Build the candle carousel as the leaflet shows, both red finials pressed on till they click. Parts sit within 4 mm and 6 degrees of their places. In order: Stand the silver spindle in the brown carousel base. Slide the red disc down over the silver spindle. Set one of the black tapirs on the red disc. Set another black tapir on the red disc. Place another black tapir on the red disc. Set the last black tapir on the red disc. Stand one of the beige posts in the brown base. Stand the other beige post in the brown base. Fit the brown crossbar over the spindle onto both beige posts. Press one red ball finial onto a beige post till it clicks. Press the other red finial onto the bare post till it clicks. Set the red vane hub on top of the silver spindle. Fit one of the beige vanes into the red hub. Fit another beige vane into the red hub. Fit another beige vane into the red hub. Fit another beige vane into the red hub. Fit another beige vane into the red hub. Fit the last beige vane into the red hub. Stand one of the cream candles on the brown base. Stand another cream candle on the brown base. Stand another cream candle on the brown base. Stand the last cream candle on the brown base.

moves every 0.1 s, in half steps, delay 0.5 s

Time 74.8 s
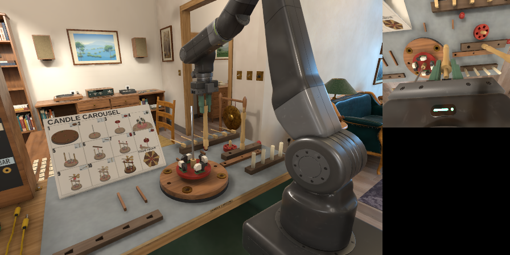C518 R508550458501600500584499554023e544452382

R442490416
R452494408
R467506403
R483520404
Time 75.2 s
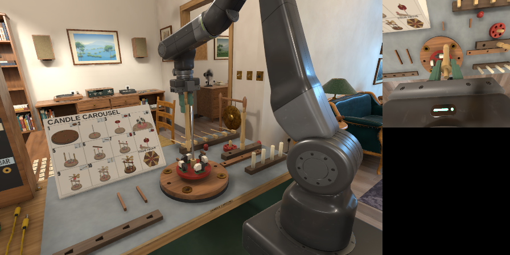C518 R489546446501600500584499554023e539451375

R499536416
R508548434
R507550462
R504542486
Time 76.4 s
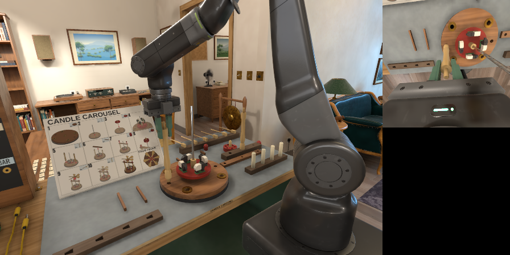C518 R476558409500600500584500554023e538449363

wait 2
R501502498
R501508498
R501510498
R503510499
R503512499
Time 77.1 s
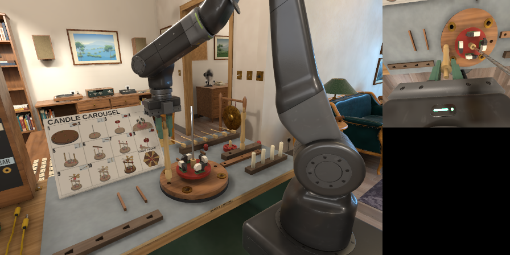C518 R476559410500600500584500554023e538449363

R503514499
R503516499
R502516501
R502510501
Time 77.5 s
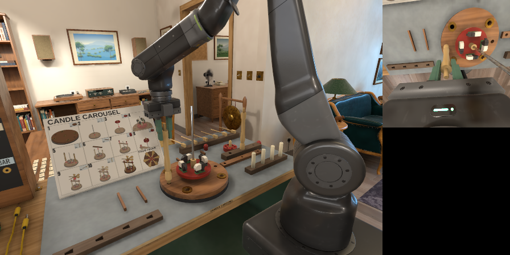C518 R476561409500600500584500554023e537450363

R503504499
hold
hold
R501502498500500500517
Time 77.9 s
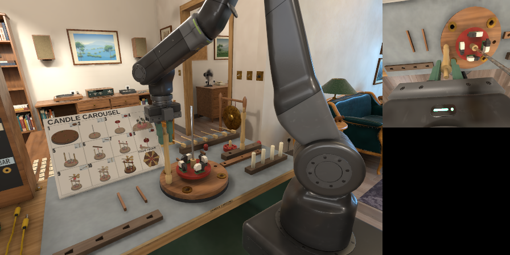C518 R476564409500600500584500554023e535450364

hold
hold
hold
hold
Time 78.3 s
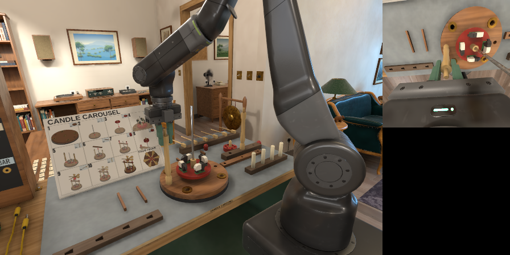C518 R476565409500600500584500554023e535450364

hold
R503494499
R503470499
R502448501
R499440509
R497444519
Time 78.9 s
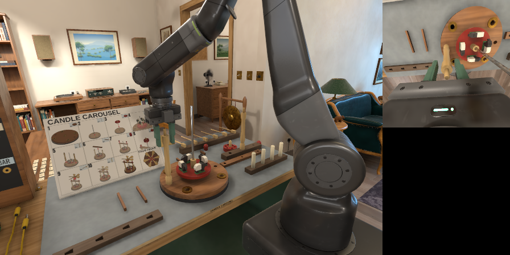C518 R476565409500600500584500554040e535451364

R503454544
R514466568
R538480581
R562490585
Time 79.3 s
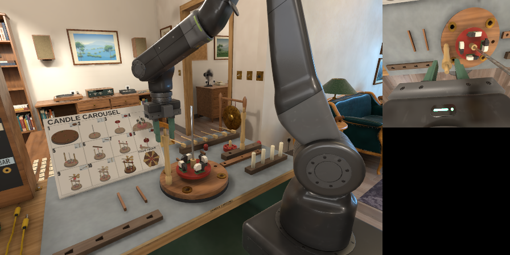C518 R476558410500600500584500554040e539449363

R577494580
R583496574501500498503
R588498567
R590498564
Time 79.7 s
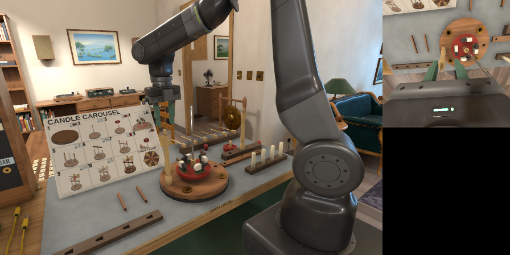C518 R478549421500600500584500554040e540449367

R592498563
R592496563502500501504
R592496561
R593496559
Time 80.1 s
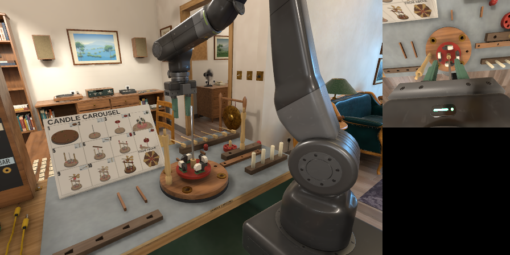C518 R495548439500600500584500554040e545449372

R593496559
R593494559
R593492559
R593494559
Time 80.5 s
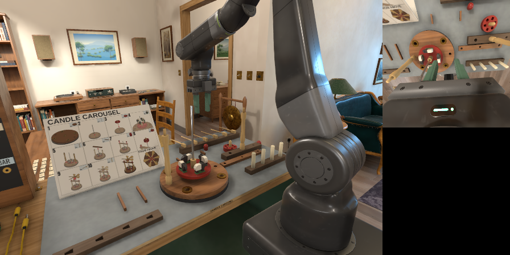C518 R515547453499600500584501554040e551449377

R592496561
R587500557
R570506547
R549510531
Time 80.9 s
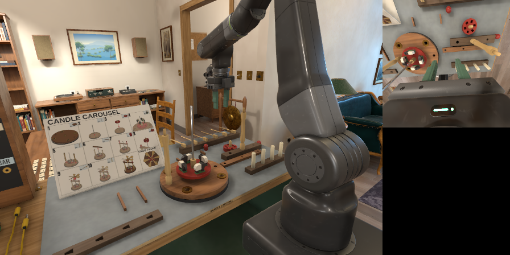C518 R535546466499600500584501554044e555451385

R525506516
hold
hold
hold
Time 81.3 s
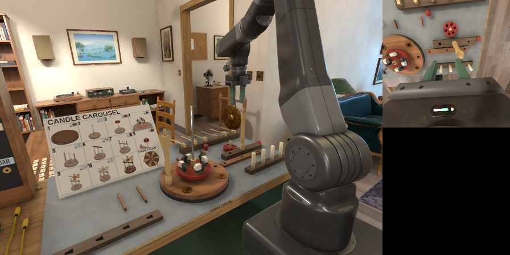C518 R555546479499600500584501554044e560454394

hold
hold
R499498494
R497498493
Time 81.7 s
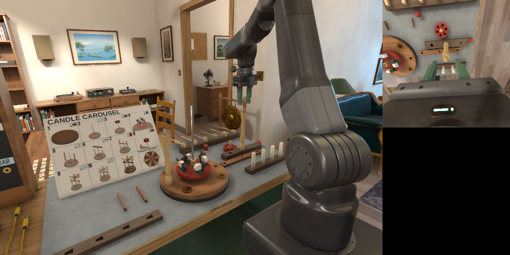C518 R560548483500600500584500554044e561455396

hold
hold
hold
R502518497498500499500
R502538497
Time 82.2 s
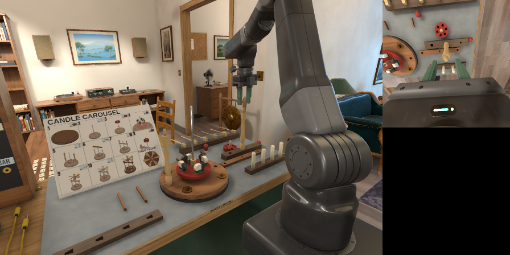C518 R559548483500600500584500554044e561455396

R502548497
R502548497
R500548496
R499542497
R499532497
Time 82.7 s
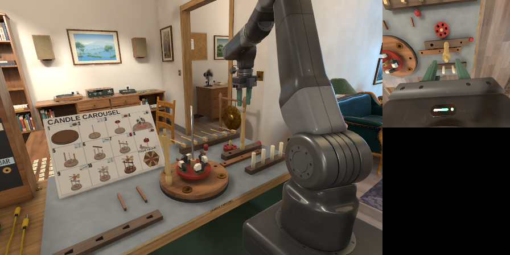C518 R560552482500600499584500554044e560456398

R500520496
R500508496
hold
hold
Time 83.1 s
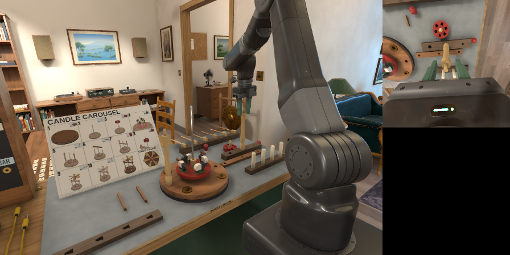C518 R560563482500600500584500554044e560458402

R499498497500498500460
R499498497500498500460
R499498497500500500460
hold
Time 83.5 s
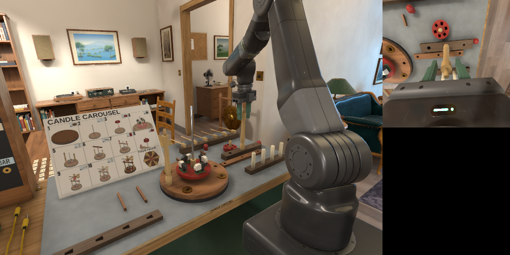C518 R560566482500600500584500554044e559459403

hold
R501498498500500500473
hold
hold
R499488497
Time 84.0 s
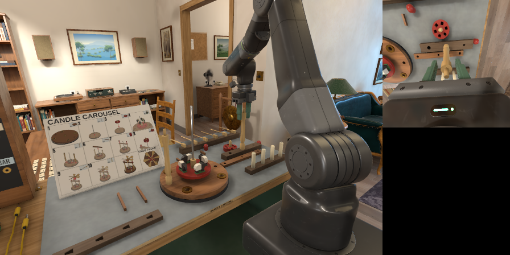C518 R560566482500600499584500554038e559459403

R499470497
R495456492
R486454481
R469458464
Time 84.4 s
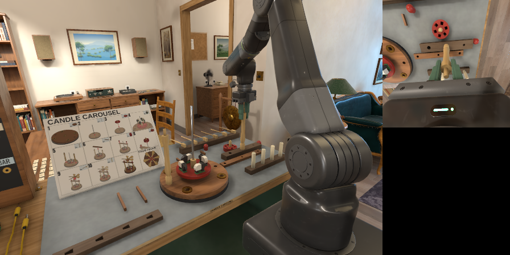C518 R560566482500600499584500554023e559459403

R449462442
R436472426
R429488417
R429498417
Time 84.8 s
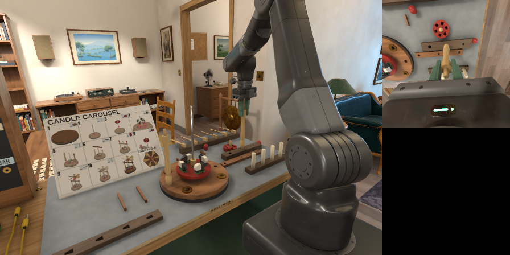C518 R559559481500600500584500554023e560456399

R429500417
R430498416
R431496414
R441500422
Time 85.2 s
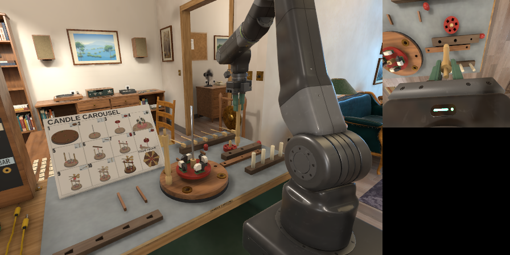C518 R547552468501600500584500554023e557451385

R451508436
R466518457
R484528480
R496526495
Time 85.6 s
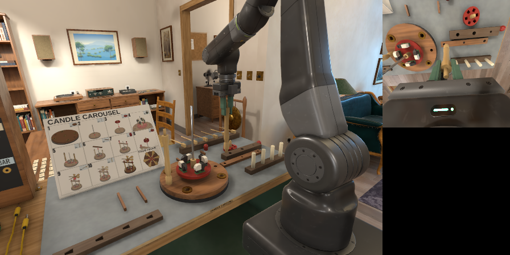C518 R532552450501600500584500554023e556447372

R501512498
hold
hold
hold
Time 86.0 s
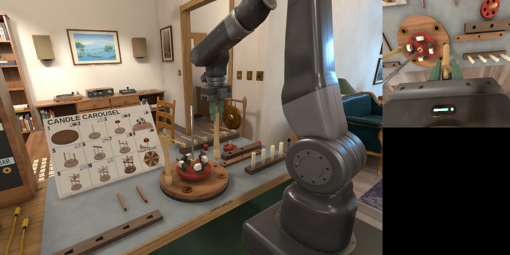C518 R522555438501600500584500554023e555446369

hold
R502500501
hold
hold
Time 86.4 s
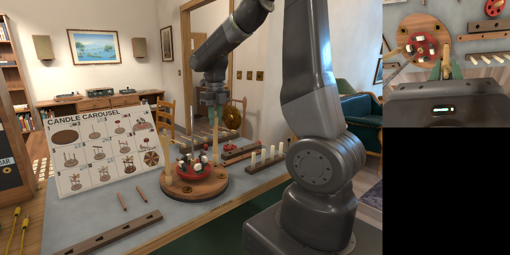C518 R522558438500600499584500554023e554447369

hold
R501504498
R500508500
R500512500
R501512498
R501514498
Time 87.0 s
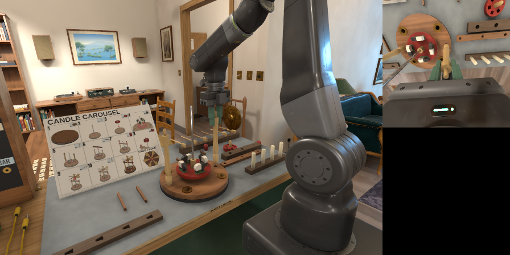C518 R522558438500600499584500554023e554447370

R501516498
R501518498
R501518498
hold
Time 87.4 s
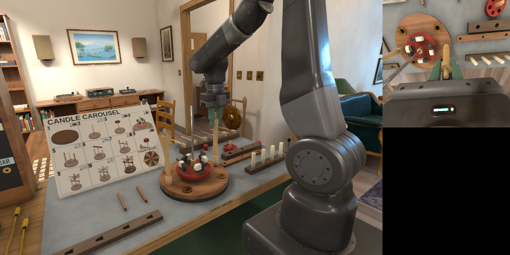C518 R522560438500600499584500554023e553447371

R501502498
hold
hold
R501502498500500500517
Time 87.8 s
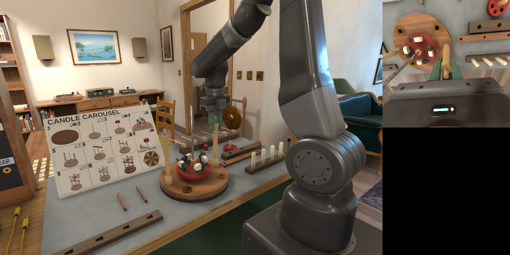C518 R522564438500600499584500554023e551448373

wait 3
R500502500
hold
R501486498
R501462498
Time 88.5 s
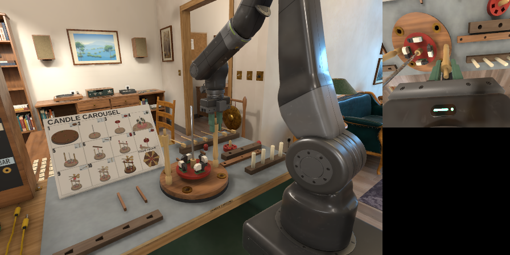C518 R522565438500600500584500554023e551448373

R499452502500498500500
R495462508500496500500
R487484527502488501500
R480504554502474501500
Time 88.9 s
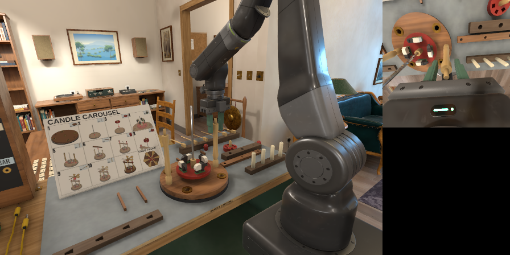C518 R522565438500600499584500554040e552448373

R485524569502458504500
R501542569504444505500
R516550557504432505500
R526552540504428505500
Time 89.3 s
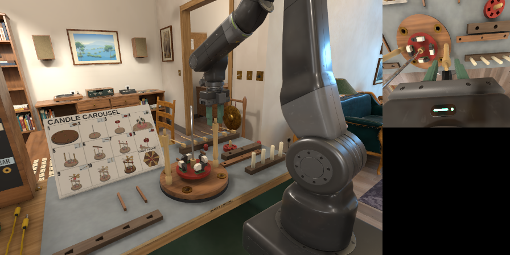C518 R521557440500600500582500557040e553447371

R529554525505426508503
R531554515503426507500
R533558507503426507500
R536564499500426507500
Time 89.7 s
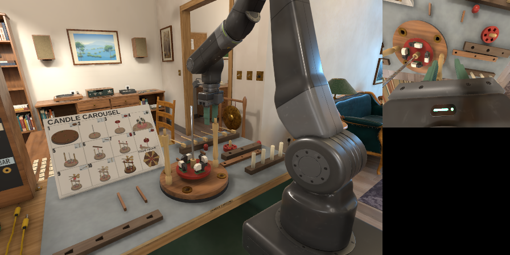C518 R519563455497600501557501582040e548452384

R540572490498430506500
R542580482500436504500
R541574476500450504500
R536554478500468504500
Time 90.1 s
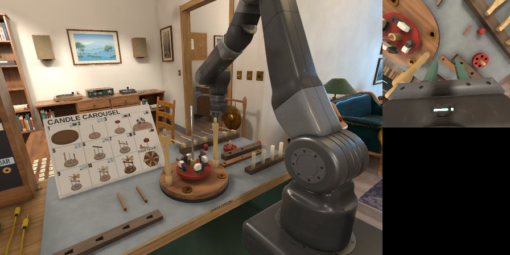C518 R526576460492600500505500600043e547456394

R524532484502484501500
R511512493500494500500
hold
hold
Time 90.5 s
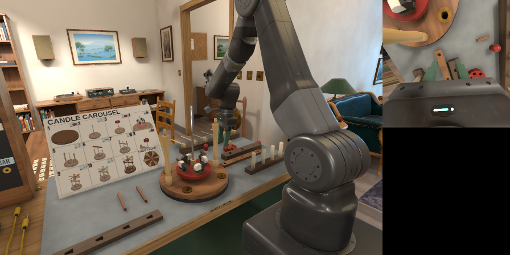C518 R534593458489599494456500590043e548462405

R499498497
hold
hold
R499498497
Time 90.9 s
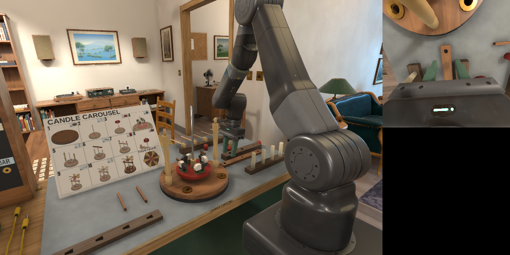C518 R539599456488599492446500584043e548464407

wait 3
R495518497
R492536495
R493542493501500498500
R496538495
R498530496
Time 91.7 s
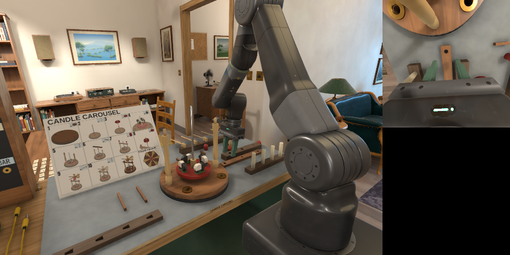C518 R538599455488599492446500584043e548464407

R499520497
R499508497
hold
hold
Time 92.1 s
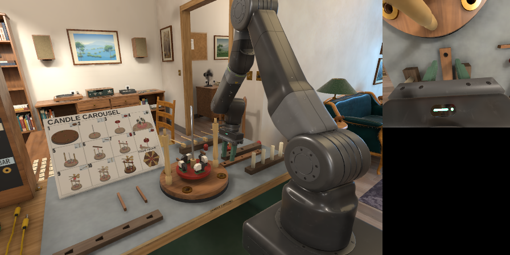C518 R537606455489599493446500584043e545468412

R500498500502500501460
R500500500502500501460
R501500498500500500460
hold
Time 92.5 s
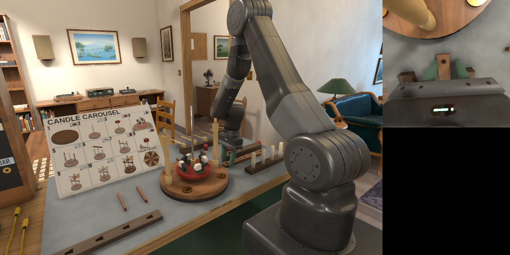C518 R537610454489599493446500584043e544470414

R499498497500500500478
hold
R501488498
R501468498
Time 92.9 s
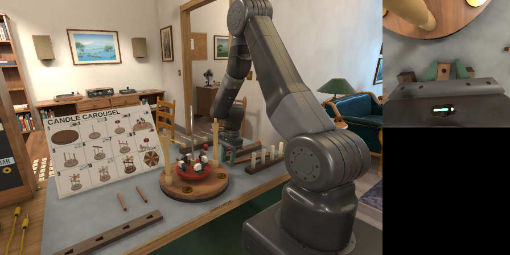C518 R537610455488599493446500584033e544470414

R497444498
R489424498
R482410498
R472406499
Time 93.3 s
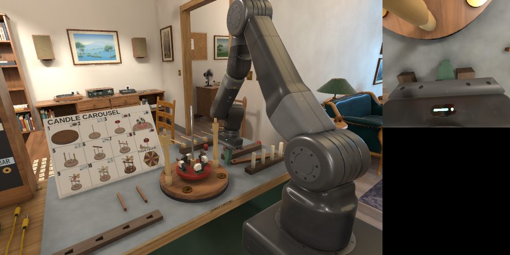C518 R536610454489599493446500584000e544469413

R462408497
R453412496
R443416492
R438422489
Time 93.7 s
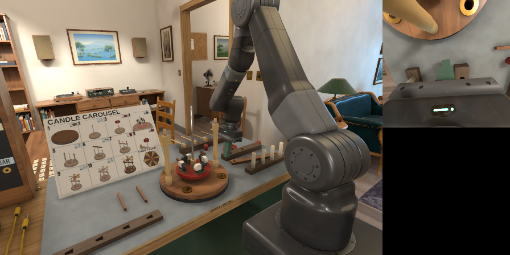C518 R535596455489599493446500584000e547461403

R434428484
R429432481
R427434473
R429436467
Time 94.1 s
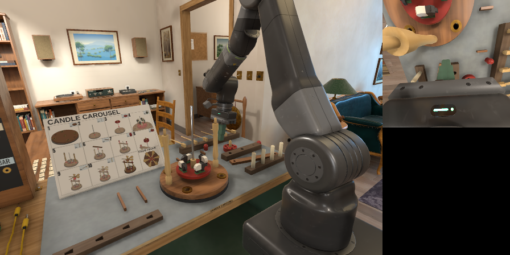C518 R526576454489599493446500584000e548454390

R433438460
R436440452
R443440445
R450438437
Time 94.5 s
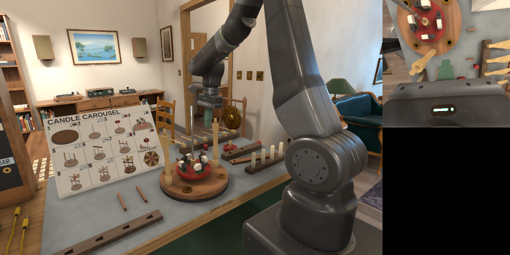C518 R511561451489599493446500584000e547451382

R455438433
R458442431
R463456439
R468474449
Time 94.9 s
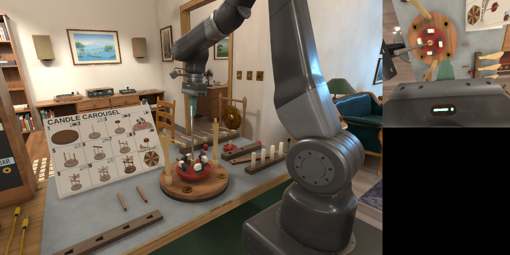C518 R495547442489599493446500584000e547449373

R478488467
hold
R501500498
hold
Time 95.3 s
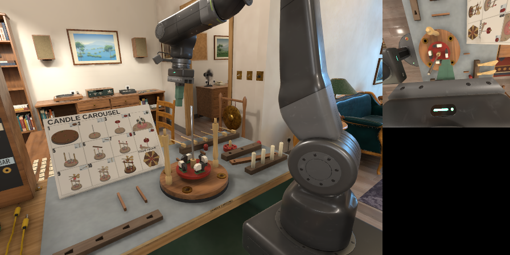C518 R485534427489599493446499584000e550446364

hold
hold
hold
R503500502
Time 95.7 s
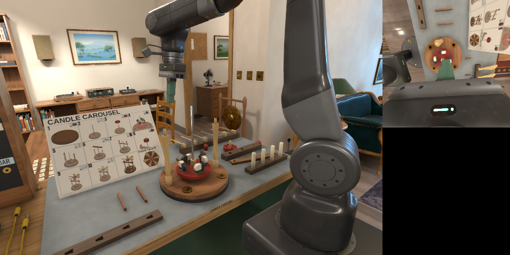C518 R481532422489599493446500584000e550446362

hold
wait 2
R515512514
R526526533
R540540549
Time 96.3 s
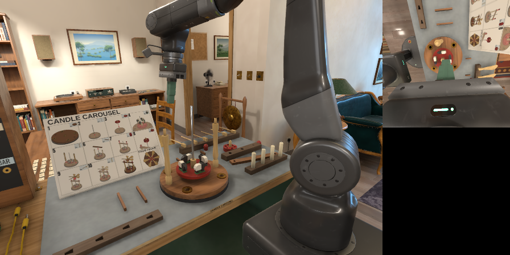C518 R482532422489599493446500584000e550446362

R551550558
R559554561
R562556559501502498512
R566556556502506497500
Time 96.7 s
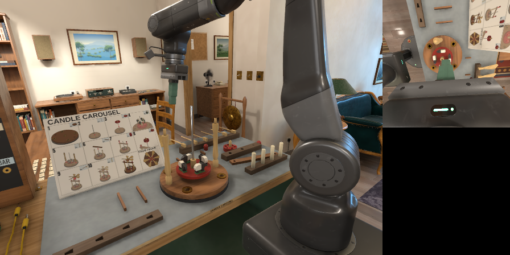C518 R484535426488599493446500584000e549446364

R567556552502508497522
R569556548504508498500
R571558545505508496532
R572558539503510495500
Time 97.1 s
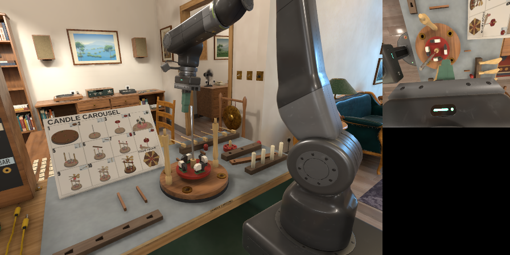C518 R496547439489599493447500585000e548448372

R575558535504512493510
R578560530504514493500
R577560525504514493500
R577562520503512492500
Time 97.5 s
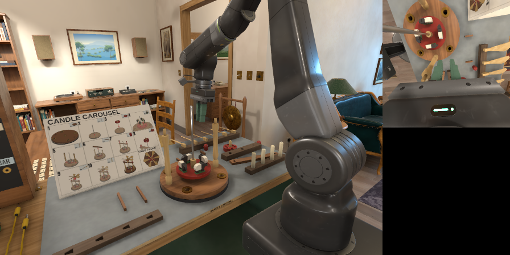C518 R511560450491599495452500588032e547451381

R577562516502512494500
R578562512503510495500
R578562507503508495500
R578562504502508497500
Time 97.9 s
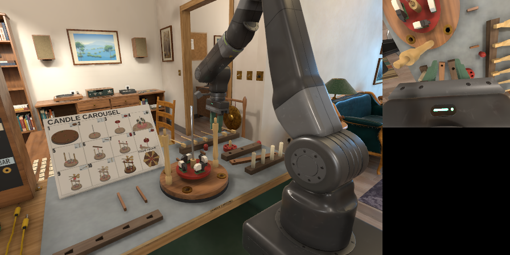C518 R528574457495600498461500592042e548454390

R576558503501506498500
R563544505501504498500
R544528505
R522512502
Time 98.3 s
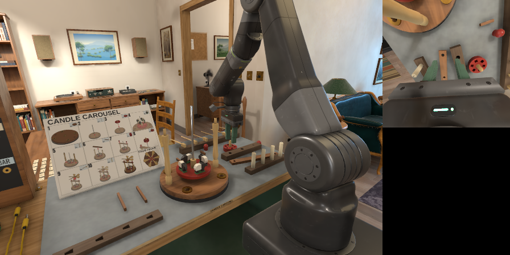C518 R545588460499600499468500595042e551459400

R507502500501500498500
hold
hold
hold
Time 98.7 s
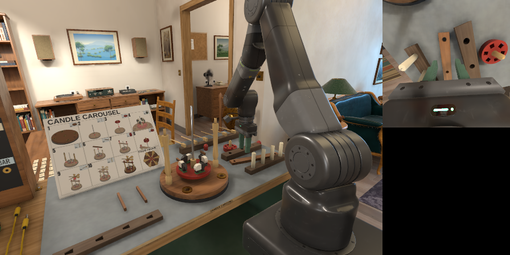C518 R559598462499600500471500596042e556463409

R499498497
R498498496
hold
R498498496
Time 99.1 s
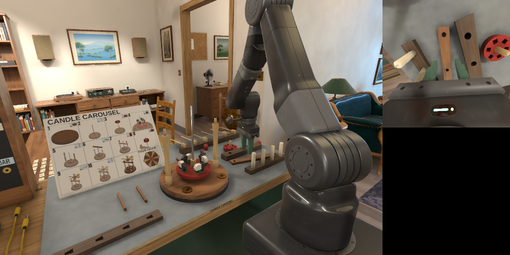C518 R560599462500600500471500596042e556464409

hold
hold
hold
R501516498
R501534498
